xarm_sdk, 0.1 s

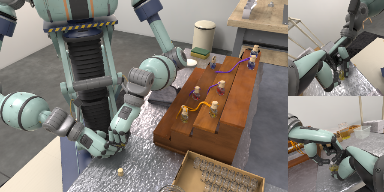R 486 36 15, -17 77 -62, 98 21 0, 5, tips 16 33 124, 15 61 125, 7 45 63, -10 43 56. L 492 42 39, 1 0 -100, -64 77 -1, 0, tips 18 -35 106, 19 -54 108, 6 -45 67, -10 -41 59. Camera 1019 -45 609, -77 24 -59, 31 95 -1
right.set_servo_cartesian([485.8, 35.9, 14.9, -179.8, -52.0, 102.2])
right.set_gripper_position(47)
right.move_thumb(15.5, 32.7, 124.1)
right.move_index(15.4, 60.9, 125.4)
right.move_middle(6.5, 45.1, 62.7)
right.move_ring(-9.8, 42.5, 56.1)
left.set_servo_cartesian([492.5, 41.9, 38.7, -179.7, 0.2, -140.5])
left.set_gripper_position(0)
left.move_thumb(17.9, -34.9, 106.2)
left.move_index(19.1, -53.5, 107.6)
left.move_middle(6.4, -44.6, 66.7)
left.move_ring(-10.0, -41.4, 58.8)

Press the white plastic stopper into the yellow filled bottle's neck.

right.set_servo_cartesian([485.7, 35.5, 13.4, -179.6, -51.8, 102.0])
right.set_gripper_position(0)
right.move_thumb(16.5, 47.2, 119.3)
right.move_index(17.7, 45.8, 120.4)
right.move_middle(6.5, 45.2, 62.7)
right.move_ring(-9.7, 41.8, 56.5)
left.set_servo_cartesian([492.2, 42.6, 37.8, -179.8, 0.2, -140.4])
left.move_thumb(18.3, -38.1, 104.9)
left.move_index(19.6, -50.5, 105.9)
left.move_middle(6.4, -44.6, 66.6)
left.move_ring(-10.0, -40.9, 59.5)
